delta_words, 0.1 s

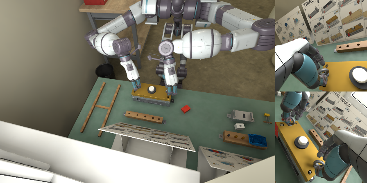R -102 791 608, 0 100 0, 26 0 -96, 29, tips 21 32 153, 34 82 155, 9 83 154. L 101 793 552, 0 100 0, -26 0 96, 30, tips 22 -32 153, 33 -83 155, 9 -82 155. Base. Camera 925, -9 82 57, 99 11 0

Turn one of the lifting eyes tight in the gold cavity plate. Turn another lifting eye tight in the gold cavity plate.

R left 2 tipaway 0 close 10t501505499i499498499m500499499 L left 2 away 1 tipaway 0 close 1t499499500i500500500m499500500
